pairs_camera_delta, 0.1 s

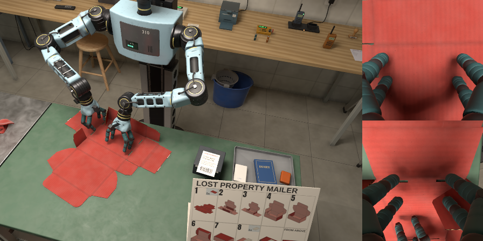R -415 9 1350, 10 70 71, 50 -65 57, 60, tips 18 -38 131, 19 38 131, -19 37 131, -19 -38 131. L -294 105 1291, -27 87 42, -84 -42 33, 90, tips 19 53 131, 19 -53 131, -19 -53 131, -19 53 131. Base. Camera 1882, 5 -67 -74

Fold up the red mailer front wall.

R: position x=+31 y=+2 z=+3 rotation rx=+3.8 ry=-2.6 rz=+2.6 grip=+1 thumb thumb_x=+0 thumb_y=+0 thumb_z=+0 index index_x=+0 index_y=+1 index_z=+0 middle middle_x=+0 middle_y=-1 middle_z=+0 ring ring_x=+0 ring_y=-1 ring_z=+0 | L: position x=-1 y=+9 z=+11 rotation rx=-0.3 ry=+0.2 rz=+0.0 grip=-1 thumb thumb_x=+0 thumb_y=+0 thumb_z=+0 index index_x=+0 index_y=+0 index_z=+0 middle middle_x=+0 middle_y=+8 middle_z=+2 ring ring_x=+0 ring_y=+3 ring_z=+1
